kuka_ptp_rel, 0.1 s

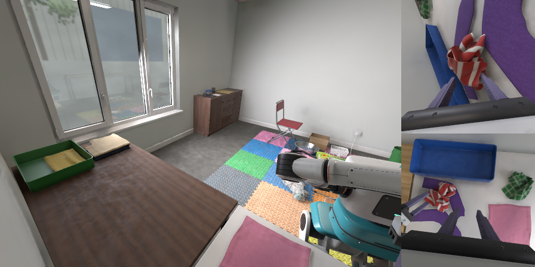R joints 124 38 -87 97 -73 103 -100, 460 -169 1034, 26 -1 -97, -30 -95 -7, 51. L joints 82 51 -89 113 -119 41 -60, 564 79 820, 56 -52 -64, -47 43 -77, 75. Torso joints 205. Base. Camera 779 -526 1478, -85 -33 -41, -38 93 3

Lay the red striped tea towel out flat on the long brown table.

L: PTP_REL {A1 -0.29, A2 -0.28, A3 0.28, A4 0.85, A5 -1.98, A6 1.08, A7 2.54}
